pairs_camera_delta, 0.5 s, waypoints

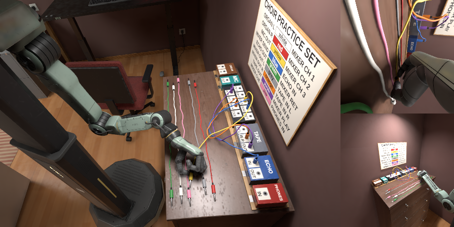R 85 253 814, -1 99 -10, 98 -1 -18, 4, tips 22 39 128, 24 72 130, 8 52 90, -13 48 79. Base. Camera 797, -12 -64 -76

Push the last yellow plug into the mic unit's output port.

position x=+0 y=+1 z=+1 rotation rx=+0.1 ry=-0.1 rz=+0.0 grip=-3 thumb thumb_x=+1 thumb_y=+3 thumb_z=+1 index index_x=+0 index_y=-2 index_z=+1 middle middle_x=+0 middle_y=+0 middle_z=+0 ring ring_x=+0 ring_y=+0 ring_z=+1 | base forward=+0 left=+0 turn_left=+0.0
